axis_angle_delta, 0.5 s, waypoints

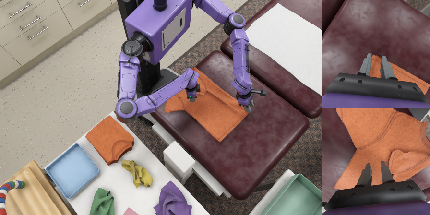R 371 -155 831, 11 9 -99, -63 77 0, 28. L 650 -26 830, 45 8 -89, 17 -99 -1, 28. Base. Camera 619 -691 2024, -27 30 -92, 80 60 -4

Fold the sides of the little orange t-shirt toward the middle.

right position: -0.1 0.1 0.0; rotation: 0.04 0.21 0.98 0.4; gripper: 3.1
left position: 0.3 -0.2 0.0; rotation: -0.14 -0.99 0.01 0.8
base: 0.0 0.0 0.0
